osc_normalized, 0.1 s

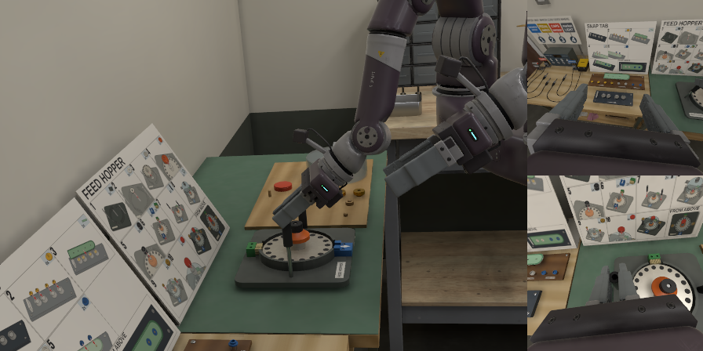R 493 -37 145, 75 -17 -63, -22 -98 0, 17. L 399 350 338, 85 -15 -50, -29 -93 -23, 94. Base. Camera 699 1215 678, -13 -93 -33, -98 18 -10

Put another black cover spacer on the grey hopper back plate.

[0.001, 0.001, -0.074, 0.000, 0.000, 0.000, 1.00, 0.000, 0.000, 0.000, 0.000, 0.000, 0.000, -1.00, 0.000, 0.000, 0.000]
